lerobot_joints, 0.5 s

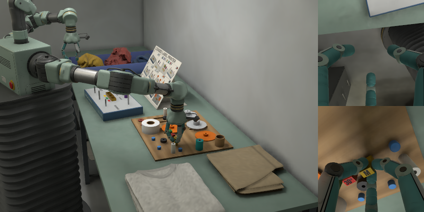R joints 94 72 -115 68 -105 84 -33, 444 -611 44, 0 0 -100, -100 -7 0, 10, tips 0 -14 147, 8 5 146, -12 8 147. L joints 109 52 -90 118 -114 120 -63, 413 240 259, 0 0 -100, 0 -100 0, 61, tips 0 39 146, 33 -19 147, -33 -19 147. Torso joints 368. Base. Camera -624 -1699 866, 61 69 -40, 75 -66 0
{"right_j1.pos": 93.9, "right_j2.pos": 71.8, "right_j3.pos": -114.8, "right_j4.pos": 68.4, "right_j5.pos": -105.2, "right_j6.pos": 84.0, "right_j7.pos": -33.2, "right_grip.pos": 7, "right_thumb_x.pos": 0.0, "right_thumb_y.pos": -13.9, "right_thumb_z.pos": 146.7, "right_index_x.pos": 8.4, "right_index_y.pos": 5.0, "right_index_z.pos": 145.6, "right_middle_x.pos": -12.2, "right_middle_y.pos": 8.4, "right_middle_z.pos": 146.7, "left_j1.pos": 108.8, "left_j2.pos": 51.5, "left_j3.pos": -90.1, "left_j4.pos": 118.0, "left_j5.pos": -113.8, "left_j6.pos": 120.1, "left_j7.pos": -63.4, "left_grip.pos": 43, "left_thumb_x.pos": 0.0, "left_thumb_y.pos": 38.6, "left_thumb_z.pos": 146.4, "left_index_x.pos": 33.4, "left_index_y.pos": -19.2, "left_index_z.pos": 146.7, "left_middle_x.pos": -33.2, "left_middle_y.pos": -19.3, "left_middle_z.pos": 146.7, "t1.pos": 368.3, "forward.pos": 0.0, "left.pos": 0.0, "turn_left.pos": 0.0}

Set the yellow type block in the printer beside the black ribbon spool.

{"right_j1.pos": 98.9, "right_j2.pos": 72.8, "right_j3.pos": -115.2, "right_j4.pos": 69.8, "right_j5.pos": -108.2, "right_j6.pos": 89.6, "right_j7.pos": -34.8, "right_grip.pos": 0, "right_thumb_x.pos": 0.0, "right_thumb_y.pos": -6.7, "right_thumb_z.pos": 143.4, "right_index_x.pos": 4.1, "right_index_y.pos": 2.0, "right_index_z.pos": 142.7, "right_middle_x.pos": -3.0, "right_middle_y.pos": -0.7, "right_middle_z.pos": 141.0, "left_j1.pos": 108.8, "left_j2.pos": 51.6, "left_j3.pos": -90.1, "left_j4.pos": 118.1, "left_j5.pos": -113.8, "left_j6.pos": 120.1, "left_j7.pos": -63.4, "left_grip.pos": 43, "left_thumb_x.pos": 0.0, "left_thumb_y.pos": 38.9, "left_thumb_z.pos": 146.6, "left_index_x.pos": 33.8, "left_index_y.pos": -18.9, "left_index_z.pos": 146.8, "left_middle_x.pos": -32.9, "left_middle_y.pos": -18.9, "left_middle_z.pos": 146.8, "t1.pos": 368.3, "forward.pos": -0.1, "left.pos": 0.0, "turn_left.pos": 0.0}
